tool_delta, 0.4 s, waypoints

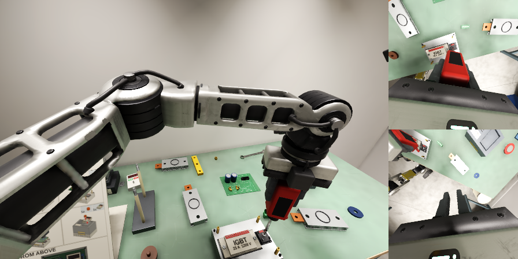R 411 146 236, -1 100 0, 60 0 80, 18. L 199 306 223, 0 100 -1, 96 0 -28, 42. Base. Camera 523, 0 50 87, 100 0 0

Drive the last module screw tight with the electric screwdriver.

R500500500 L500500508500500500490 B500500500
